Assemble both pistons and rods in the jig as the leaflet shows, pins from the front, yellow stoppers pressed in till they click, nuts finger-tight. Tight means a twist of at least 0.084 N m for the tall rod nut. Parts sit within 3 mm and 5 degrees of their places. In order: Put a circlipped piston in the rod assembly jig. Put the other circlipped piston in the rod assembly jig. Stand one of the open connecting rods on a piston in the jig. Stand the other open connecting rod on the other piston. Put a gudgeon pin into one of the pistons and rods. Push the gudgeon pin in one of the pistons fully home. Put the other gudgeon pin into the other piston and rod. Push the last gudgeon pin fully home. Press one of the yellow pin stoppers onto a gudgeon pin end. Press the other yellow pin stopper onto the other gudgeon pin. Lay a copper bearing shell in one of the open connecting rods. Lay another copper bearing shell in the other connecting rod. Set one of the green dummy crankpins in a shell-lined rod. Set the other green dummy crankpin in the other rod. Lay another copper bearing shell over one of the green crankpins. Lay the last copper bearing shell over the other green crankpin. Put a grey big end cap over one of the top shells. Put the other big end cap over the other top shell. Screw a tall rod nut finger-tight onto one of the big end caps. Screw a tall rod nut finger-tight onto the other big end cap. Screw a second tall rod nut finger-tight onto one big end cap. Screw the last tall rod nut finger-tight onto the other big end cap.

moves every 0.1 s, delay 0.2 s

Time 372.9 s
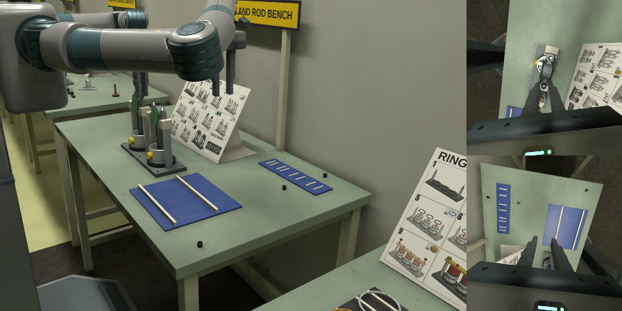C522 R489573541500600500416500446036e474530461 L413594621500600500543500590021e380534698

L499499501500422500500e498492502
L499499500500421500500
L499499500500421500500
L498499500500421500500
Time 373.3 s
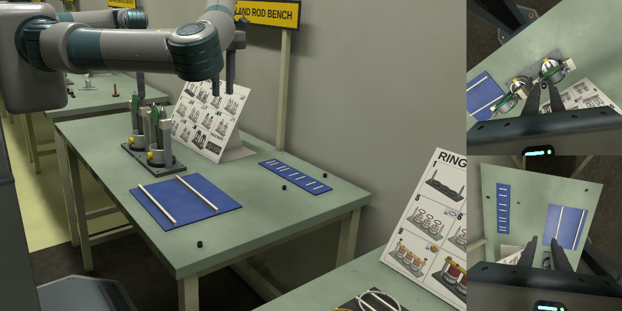C522 R489573541500600500416500446036e474530461 L413594621500600500465500594021e379531699

L498499500500421500500
L498499500500421500500
L498499500500421500500
L499499500500421500500e499492501
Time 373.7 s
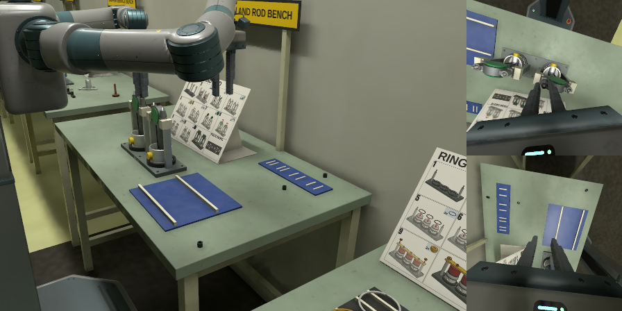C522 R489573541500600500416500446036e474530461 L413594621500600500407500537021e379530699

L499499500500421500500
L499499500500421500500
L498499500500421500500
L498499500499422500500
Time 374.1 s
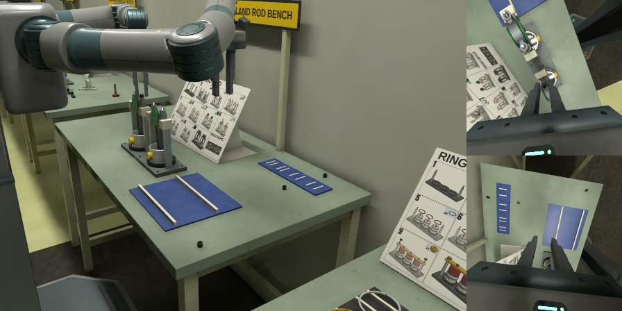C522 R489573541500600500416500446036e474530461 L413594621500600500406500466021e379528698

L498499500499422500500
L498499501499421500500
L498499501500421500500e499491500
L498499500500421501500
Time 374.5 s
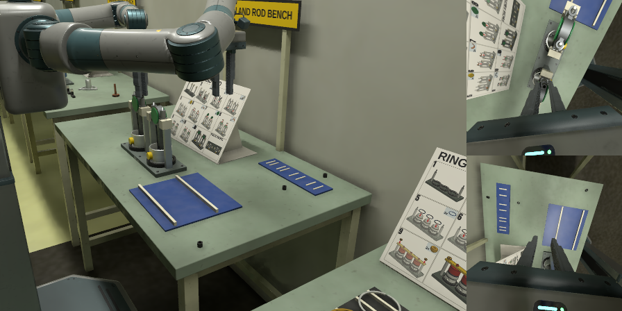C522 R489573541500600500416500446036e474530461 L413594621500600500471500404021e379526699

L499498500500421501500
L499499500500421500500
L499499500500421500500
L498499500500421500500
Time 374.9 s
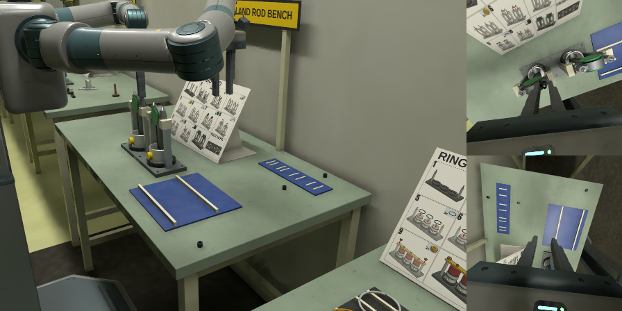C522 R489573541500600500416500446036e474530461 L413594621500600500542500409021e379523698

L498499500499434500500
L498499500499456500500
L498499500500477500500
hold
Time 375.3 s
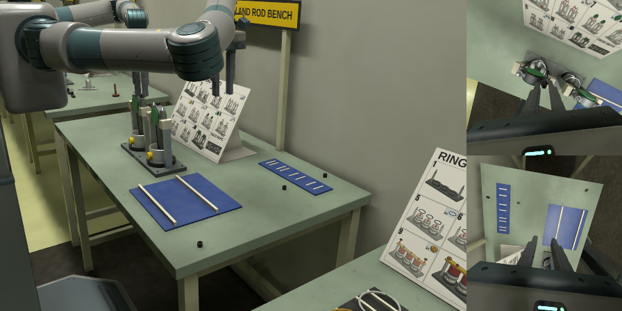C522 R489573541500600500416500446036e474530461 L413594621500600500595500470021e379521698

hold
hold
hold
hold
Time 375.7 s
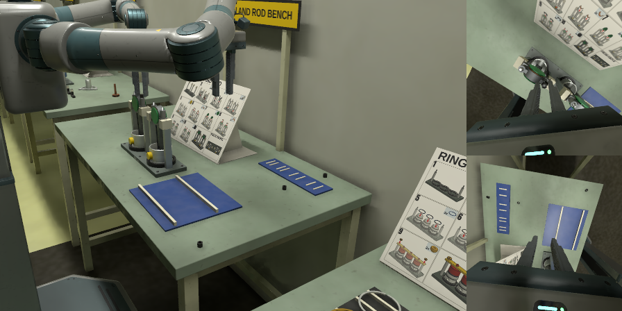C522 R489573541500600500416500446036e474530461 L413594620500600500598500478021e379521698

L499499501500500499479
hold
hold
hold
L498499500500512500500
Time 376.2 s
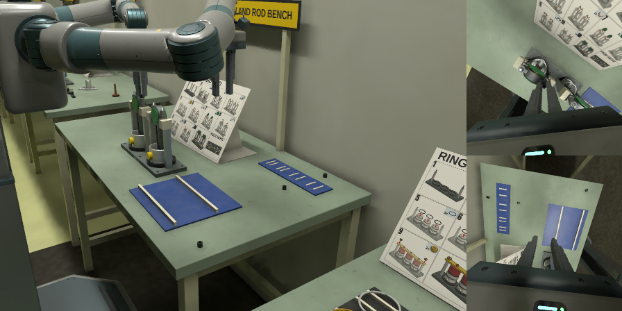C522 R489573541500600500416500446036e474530461 L413593621500600500598500478012e379521698

L498499500500534500500e499502502
L498500500500554500500
L498500500500568500500
L498500500500573500500
L498500500500575500500
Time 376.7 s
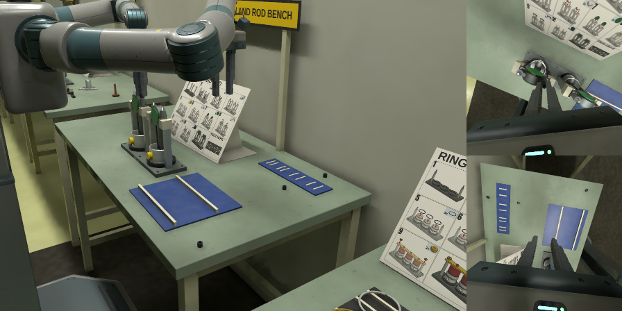C522 R489573541500600500416500446036e474530461 L413594621500600500584500446012e379522698

L498500501500576500500
L499500501500576500500e500507501
L499500501500577500500
L498500500500577500500
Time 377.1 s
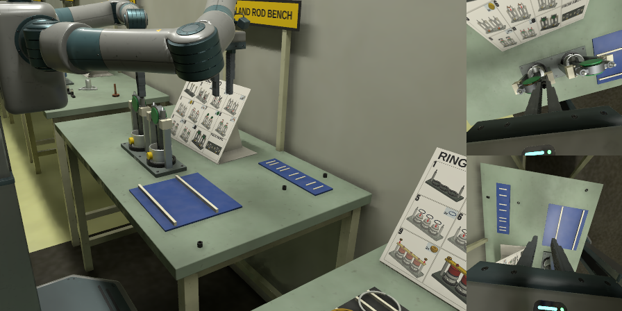C522 R489573541500600500416500446036e474530461 L413594621500600500521500402012e379524699

L498500500500577500500
L498500500500576499500
L498500500500576500500
L498500500500576500500
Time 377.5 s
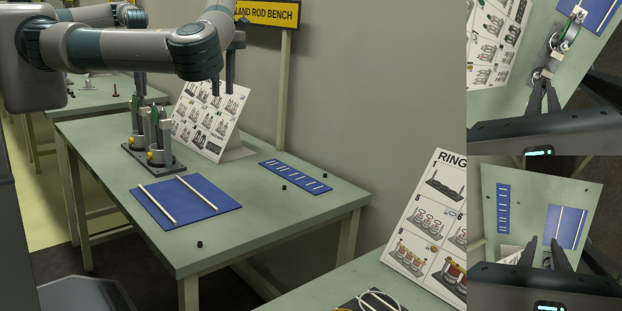C522 R489573541500600500416500446036e474530461 L413594621500600499444500417012e379526699

L498500500500577500500e501507500
L499500501500577499500
L499500501500577499500
L498500501500576499500
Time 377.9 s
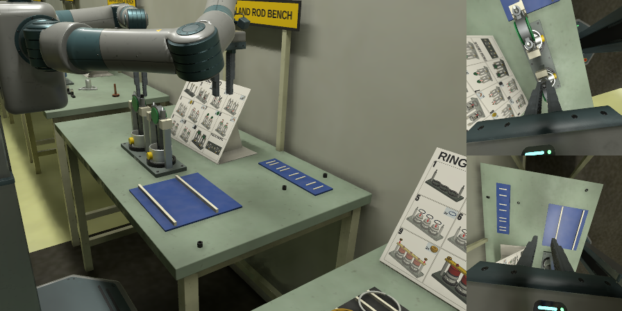C522 R489573541500600500416500446036e474530461 L413594620500600500404500473012e379528698

L498500500500576500500
L498500500500576500500
L498500500500577500500
L499500501500577499500e499505501
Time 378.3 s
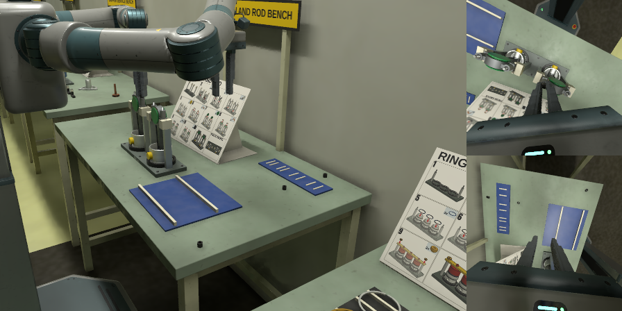C522 R489573541500600500416500446036e474530461 L413594621500600499414500551012e379530699

L498500501500577499500
L498500501500576500500
L498500500500576500500
L498500500500576500500
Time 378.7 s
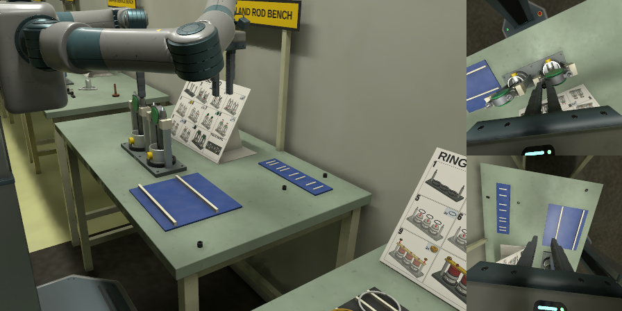C522 R489573541500600500416500446036e474530461 L413594621500600499477501597012e379532699

L498500500500564500500
L498500501500543500500
hold
L499500501500509500500
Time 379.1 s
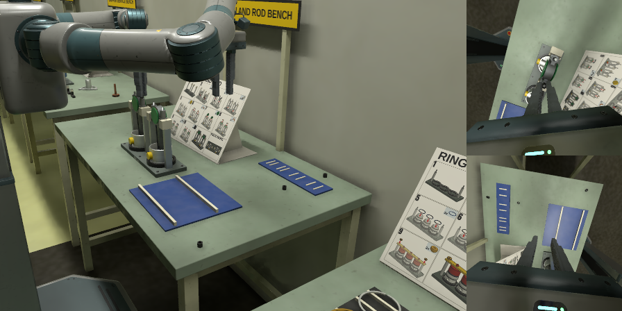C522 R489573541500600500416500446036e474530461 L413594621500600500558500581012e380534698

hold
hold
hold
hold
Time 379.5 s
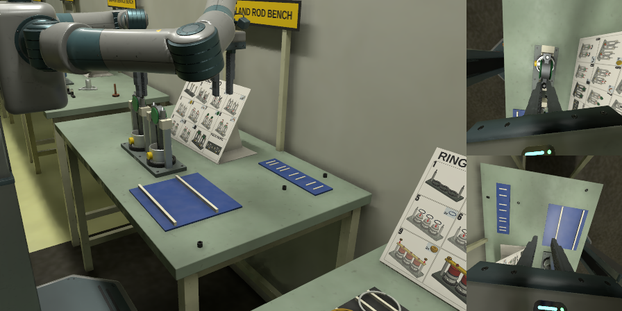C522 R489573541500600500416500446036e474530461 L413594621500600500568500573012e380534698

L498500500
hold
hold
hold
L498500500500500500514
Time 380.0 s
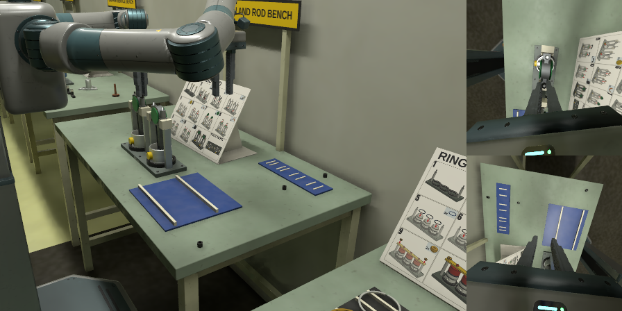C522 R489573541500600500416500446036e474530461 L413594621500600500568500573012e380534698

L498500501500500500509
hold
L499499500
L499499500500490500500
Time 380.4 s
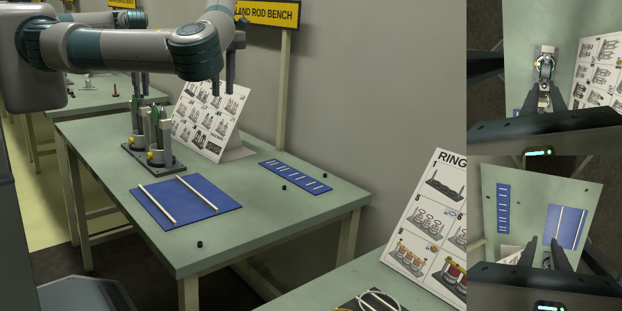C522 R489573541500600500416500446036e474530461 L413594621500600500568500573021e380534698

L499499500500468500500
L499499500500446500500
L498499500500431500500e499494501
L498499500500425500500
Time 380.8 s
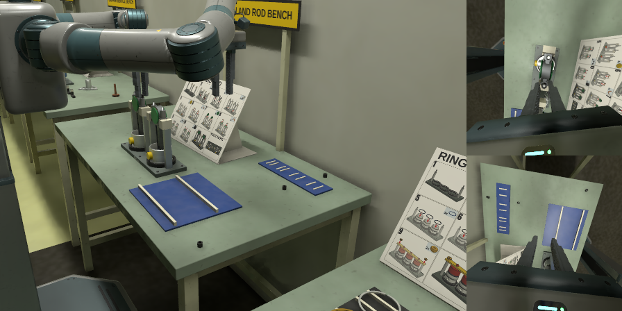C522 R489573541500600500416500446036e474530461 L413594621500600500561500579021e380534698

L498499501500422500500
L498499500500422500500
L498499500500421500500
L499499500500421500500e499494501
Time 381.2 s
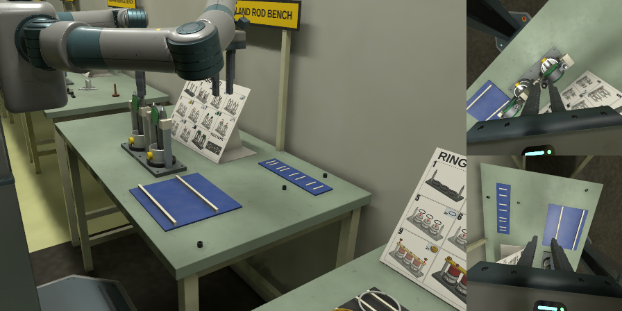C522 R489573541500600500416500446036e474529461 L413594621500600500481500598021e380532699

L499500500500421500500
L499499501500421500500
L498499501500421500500
L498499500500421500500e499493501
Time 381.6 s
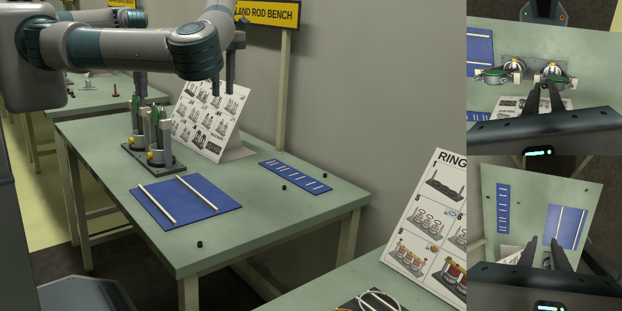C522 R489573541500600500416500446036e474530461 L413594621500600500415500552021e379530698

L498500500500421500500
L499499500500421500500
L499499500500421500500
L499499500499421500500
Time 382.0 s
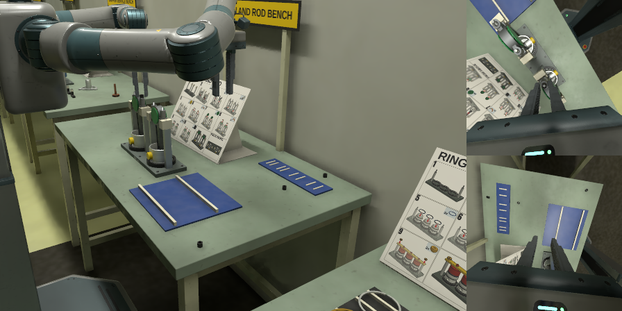C522 R489572541500600500416500446036e474530461 L413594621500600500402500482021e379528699

L498499500499421500500e498494501
L498500501499421500500
L498499501500422501500
L498499501500422501500
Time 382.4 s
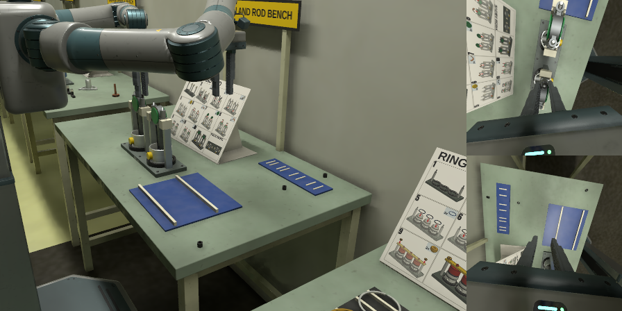C522 R489573541500600500416500446036e474530461 L413594621500600500447500415021e379527698

L499499500500421500500e500491499
L499499500500421500500
L498500500500421500500
L498499500499421500500
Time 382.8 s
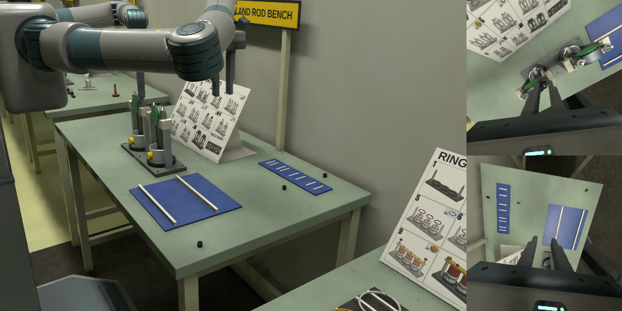C522 R489573541500600500416500446036e474530461 L413594621500600500536500407021e379523698

L498499500499428500500
L498499500499449500500
L498499500500471500500
hold
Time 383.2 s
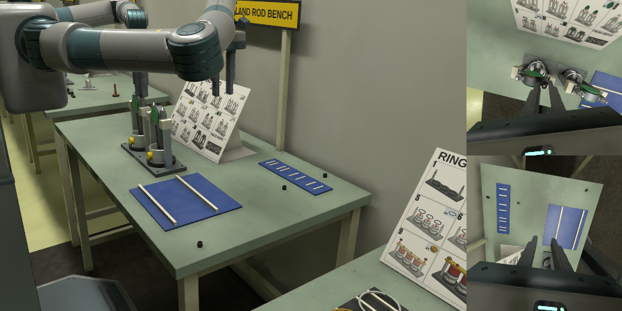C522 R489573541500600500416500446036e474530461 L413594621500600500592500461021e379522698

hold
hold
hold
hold
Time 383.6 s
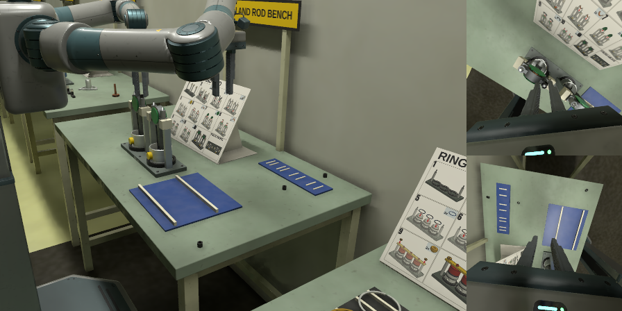C522 R489573541500600500416500446036e474530461 L413594621500600500597500477021e379521698

L499500500500500500479
hold
hold
hold
L498500501500507499500
